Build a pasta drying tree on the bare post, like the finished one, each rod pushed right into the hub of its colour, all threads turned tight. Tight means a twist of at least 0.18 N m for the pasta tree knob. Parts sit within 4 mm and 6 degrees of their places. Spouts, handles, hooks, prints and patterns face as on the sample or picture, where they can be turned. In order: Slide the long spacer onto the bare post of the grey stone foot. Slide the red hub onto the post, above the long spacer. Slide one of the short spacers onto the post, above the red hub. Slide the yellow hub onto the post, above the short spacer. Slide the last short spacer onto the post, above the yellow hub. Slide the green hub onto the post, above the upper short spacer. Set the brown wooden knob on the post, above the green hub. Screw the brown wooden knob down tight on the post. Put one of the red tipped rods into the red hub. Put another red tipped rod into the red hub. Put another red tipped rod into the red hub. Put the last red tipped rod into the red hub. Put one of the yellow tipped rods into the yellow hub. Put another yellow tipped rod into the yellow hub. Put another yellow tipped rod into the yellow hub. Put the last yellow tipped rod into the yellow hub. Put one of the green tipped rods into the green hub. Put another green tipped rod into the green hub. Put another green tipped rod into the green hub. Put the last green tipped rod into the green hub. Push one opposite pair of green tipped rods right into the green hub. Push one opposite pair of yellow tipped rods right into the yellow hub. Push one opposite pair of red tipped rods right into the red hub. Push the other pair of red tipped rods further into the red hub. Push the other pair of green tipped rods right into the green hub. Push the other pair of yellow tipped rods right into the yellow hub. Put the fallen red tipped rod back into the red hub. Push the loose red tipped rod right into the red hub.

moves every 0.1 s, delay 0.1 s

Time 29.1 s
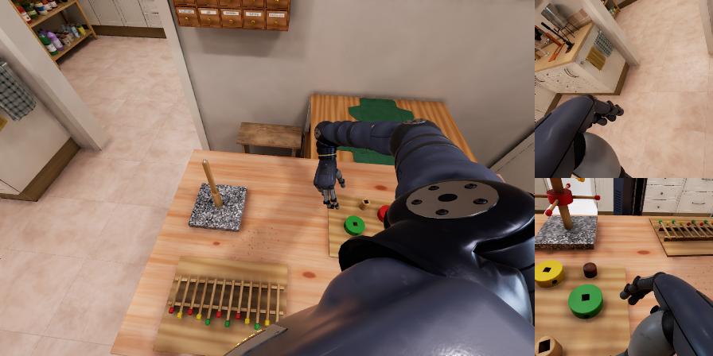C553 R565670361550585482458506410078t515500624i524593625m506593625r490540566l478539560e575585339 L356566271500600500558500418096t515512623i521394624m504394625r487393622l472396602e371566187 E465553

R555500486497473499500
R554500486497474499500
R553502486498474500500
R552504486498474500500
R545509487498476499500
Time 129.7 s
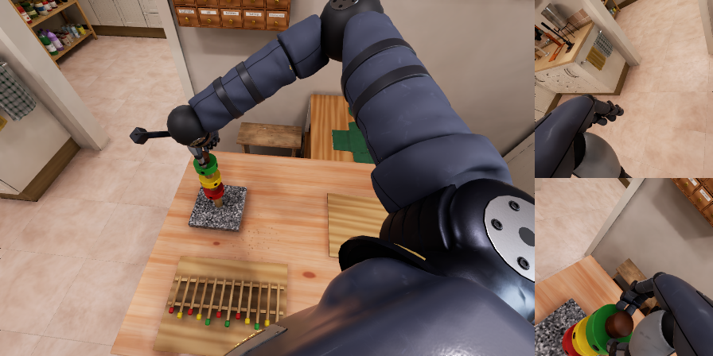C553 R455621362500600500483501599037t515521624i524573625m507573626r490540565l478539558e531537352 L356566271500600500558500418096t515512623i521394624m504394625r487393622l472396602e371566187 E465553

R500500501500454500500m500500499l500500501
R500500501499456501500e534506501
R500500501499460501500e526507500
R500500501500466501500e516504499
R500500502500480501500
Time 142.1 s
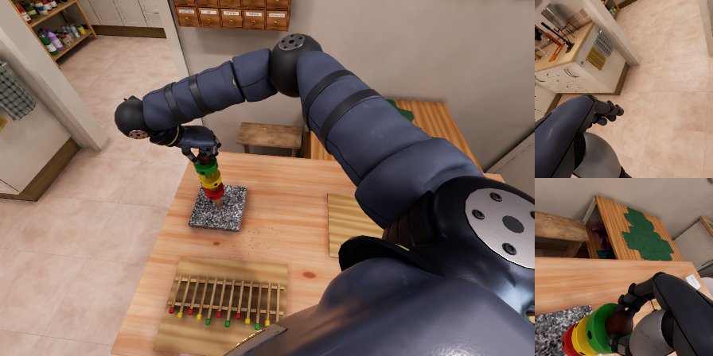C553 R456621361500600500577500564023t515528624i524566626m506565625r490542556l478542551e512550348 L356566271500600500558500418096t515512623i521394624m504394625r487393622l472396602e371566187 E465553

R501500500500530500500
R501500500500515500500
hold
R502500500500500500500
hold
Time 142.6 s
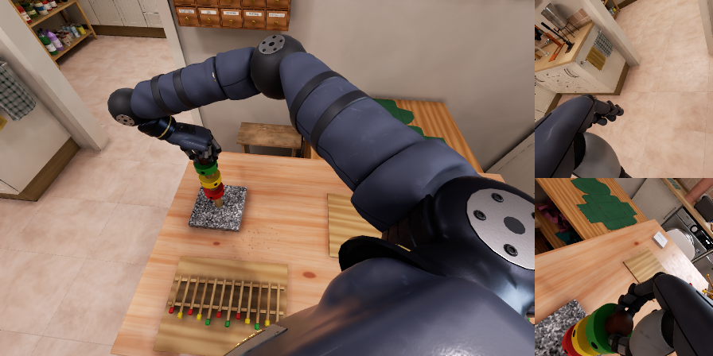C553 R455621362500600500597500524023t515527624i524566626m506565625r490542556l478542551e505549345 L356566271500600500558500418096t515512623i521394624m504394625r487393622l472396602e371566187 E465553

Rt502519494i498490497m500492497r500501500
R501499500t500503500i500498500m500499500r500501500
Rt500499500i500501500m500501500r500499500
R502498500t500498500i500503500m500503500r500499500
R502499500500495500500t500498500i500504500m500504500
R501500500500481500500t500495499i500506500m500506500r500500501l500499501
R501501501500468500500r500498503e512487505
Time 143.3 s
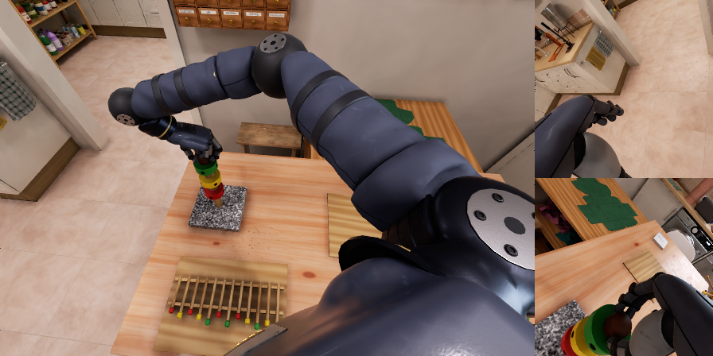C553 R456621362500600500597500525029t515524625i524568626m506567625r490542556l478542551e505549345 L356566271500600500558500418096t515512623i521394624m504394625r487393622l472396602e371566187 E465553

R501501501500460500500r500499506l501498505
R500500500500456500500t501500500l501499504
R500500500500455501500r500500503l501498504e525485508
R500500501500455501500r500500502l500499504
R500500500500455500500r500500502e531486507
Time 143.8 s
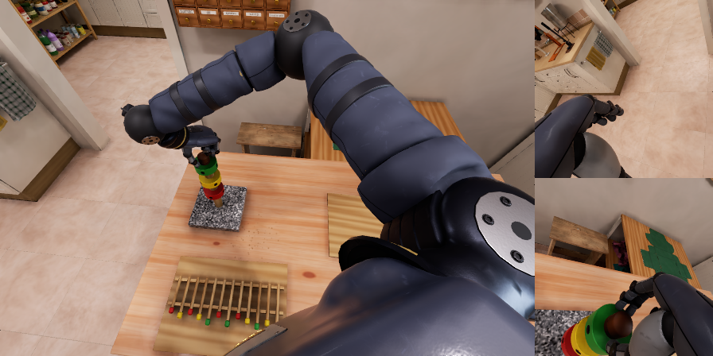C553 R456621362500600500552500585038t515520624i524573626m506573625r490540562l479539556e516541349 L356566271500600500558500418096t515512623i521394624m504394625r487393622l472396602e371566187 E465553

R500500500500455500500r500500502
R500499500500454500500r500500502e538491506
R501499500500454500500r500500502
R501500500500455500500
R500500501499455500500l501500501e540508503
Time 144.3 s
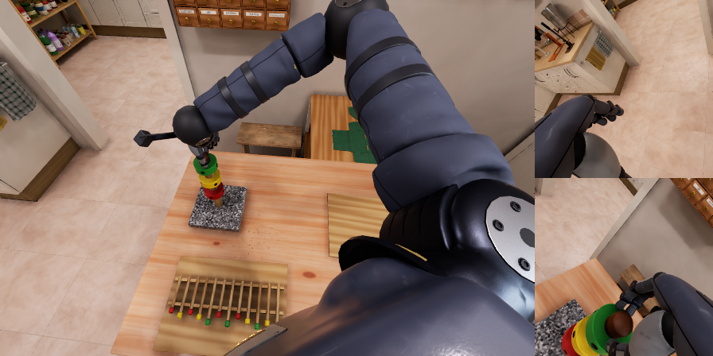C553 R456621362500600500467500595037t515520624i524573626m506573625r490540565l478539559e535536352 L356566271500600500558500418096t515512623i521394624m504394625r487393622l472396602e371566187 E465553

R500501501499455500500
R500501501499458501500
R499499501500464501500e514497498
R499499501500471501500
R499499502500483500500
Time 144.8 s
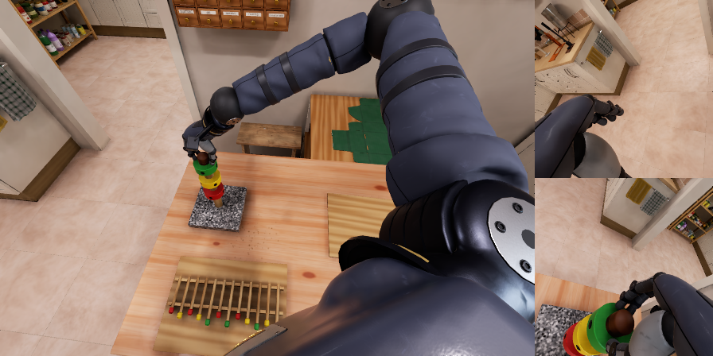C553 R455621361501600500409500542037t515520624i524573626m506573625r490540566l479539560e549537352 L356566271500600500558500418096t515512623i521394624m504394625r487393622l472396602e371566187 E465553

R499499502500494500500
hold
hold
R501500500t500502500i499495499m500497500
R502500500t500511500i499487499m500489500e506506501
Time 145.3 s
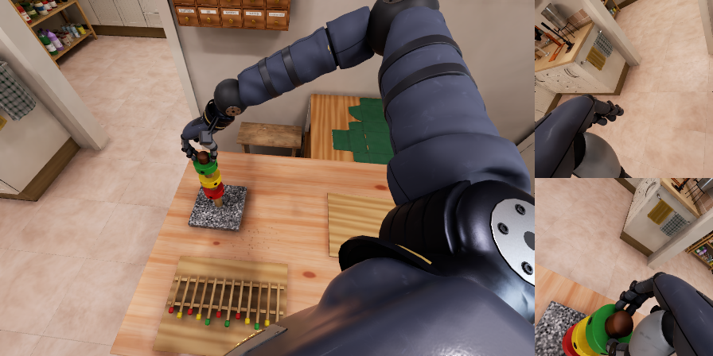C553 R455621362500600500404500527037t515520624i524573626m506573625r490540566l479539560e550535352 L356565271500600500558500418096t515512623i521394624m504394625r487393622l472396602e371566187 E465553

R501499500500500501500m500489500
R501500499500502500500t500509500i500501500m500495500
R502502499500512499500t500505498i499497498m500498498r500500499l500501499e502508501
R502502499500524500500t501517495i498490497m500493496r500500497l500500498
R501502499500534500500t503526490i498483495m499486493l501500497
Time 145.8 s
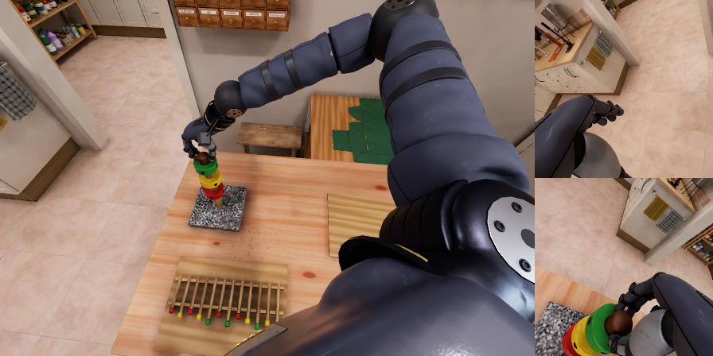C553 R456621362500600500406500535026t515527625i524568625m506567626r490540566l479539560e552539352 L356566271500600500558500418096t515512623i521394624m504394625r487393622l472396602e371566187 E465553

R500502500500539500500t504526490m499485494r500500497l501500497
R500502500500541500500t504527490i497482495m499484494r500500497e476506502
R500501500500540500500r500500497l501500497
R500502500500537500500m500486495r500500497
R501502500500531500500t504528489r500500497l500500498
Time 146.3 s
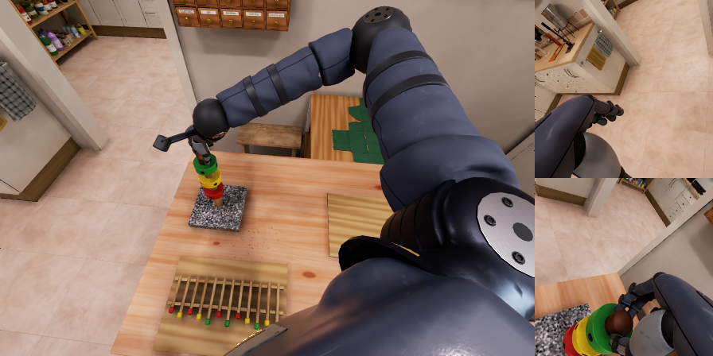C553 R456621362499600500451500587023t514528624i524567625m505565625r490540561l479539555e543543354 L356566271500600500558500418096t515512623i521394624m504394625r487393622l472396602e371566187 E465553

R501502500500518499500
Rr500501498l500501498
hold
hold
R501502500500517500500t505528489r500501498l500501499e483499498
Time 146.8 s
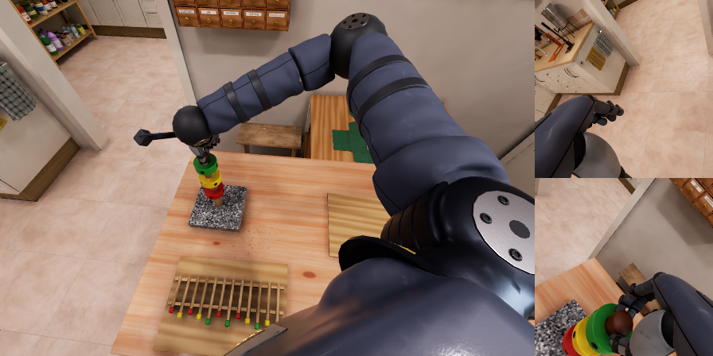C553 R456621362499600500478500598023t514528624i524566626m505565625r490541558l479540552e536545354 L356566271500600500558500418096t515512623i521394624m504394625r487393622l472396602e371566187 E465553

R501502500500534500500
R500502501499544499500
R500502500499548499500r499502499l500501499e461511492
R501502500500546499500
R501501500500539500500
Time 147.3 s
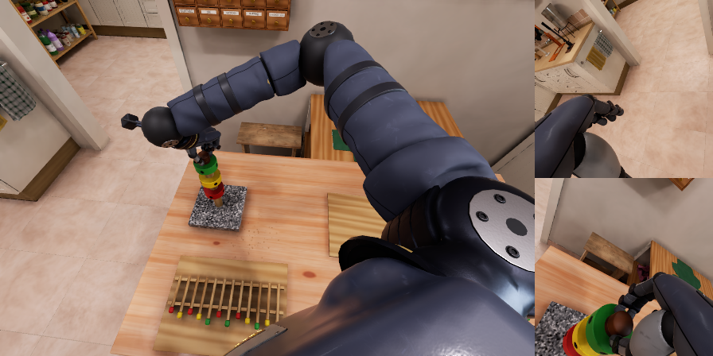C553 R456620362499600500537500593023t513527624i524566625m505565625r490542556l478541551e522547351 L356565271500600500558500418096t515512623i521394624m504394625r487393622l472396602e371566188 E465553

R501501500499523500500
R501501499499509499500t509530489i498485495
R502501499
hold
R501501499500500500500t508523493i497489496m500490496
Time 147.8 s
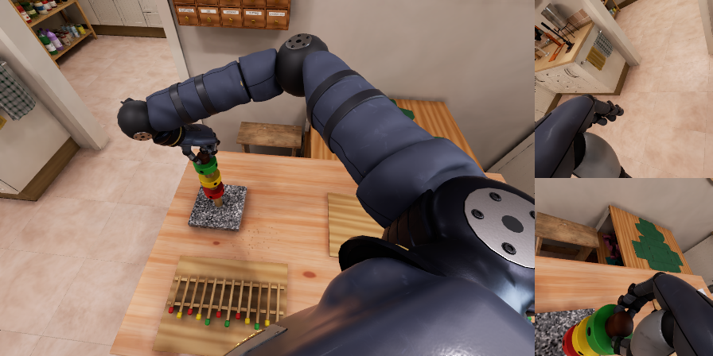C553 R456620362500600500569500573022t511527623i524565625m506565625r490543556l478542551e515551349 L356565271500600500558500418096t515512623i521394624m504394625r487393622l472396602e371566187 E465553

Rt503508498i499496499m500496499
R501500500t500499500i500501500m500501500
R501499500t500498500i500502500m500502500
R501497500500498500500t500497500i500503500m500503500
R500498500500488500500t500497500i500504500m500504500
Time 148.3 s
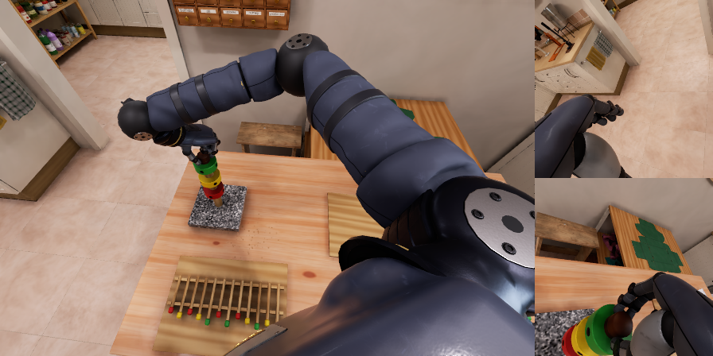C553 R456620362500600500569500573027t511525624i525567625m506566625r490543556l478542550e515551349 L356565271500600500558500418096t515512623i521394624m504394625r487393622l472396602e371566188 E465553

R500501500500477500500t502495500i499506500m500505500r500498504l500499504e515492505
R501502500500473500500t503497501i499504500m500504500r500499504l500499503
R501501500500474501500r500498507l501498506
R501500499500483500500t502500500r500499504l500500503
Rr500500503l500500503
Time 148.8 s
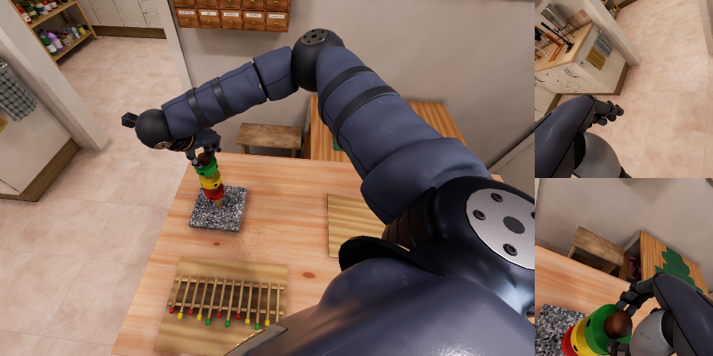C553 R456622362500600500536500593037t513520624i524573625m506572625r490541560l478540554e522549351 L356567271500600500558500418096t515512623i521394624m504394625r487393622l472396602e371566186 E465553

Rr500500502l500500502
R499500500t501500500r500500502
Rt501503500i500495500m500496500r500499503l501499502
R500500500t500511500i500488500m500488500l501499502
R499500501499500501500
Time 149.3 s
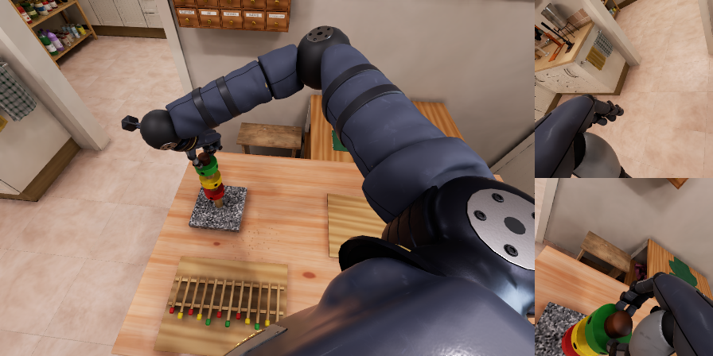C553 R456622362500600501531499595037t515521624i524572625m506572625r490541564l478540558e523549352 L356567271500600500558500418096t515512623i521394624m504394625r487393622l472396602e372566186 E465553

Rt500509501i500499500m500495500
Rt502507498i499495498m500497498r500500499
Rt503523492i498488496m500490495r500500497l500501498
Rt505535485i497480493m500483491l501500497
Rt505535485m500482492r500500497l501500497
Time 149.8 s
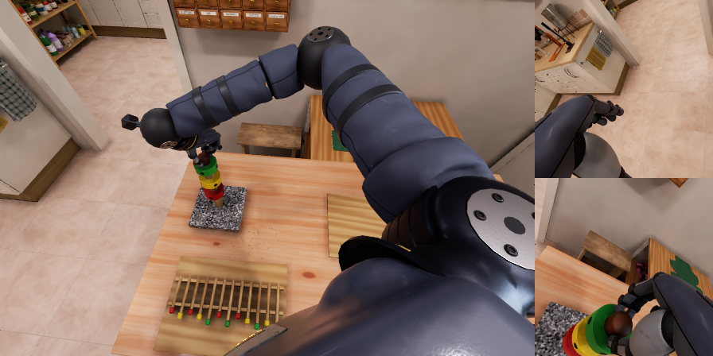C553 R455622362499600500531501595024t514526624i525566626m506565626r490540565l479539559e523549352 L356567271500600500558500418096t515512623i521394624m504394625r487393622l472396602e371566187 E465553

R499500500500502500500t505537483i496479492m499482491r500500497l501501497
R499501500500511500500r500500497l501500497e489500497
R499501500500521500500t505535485i496480493m499482492r500500497l500500498
R500501500500525499500t507533486i496481493m500483492r500501497l500500498
R500502499499524500500i496483494l500500498
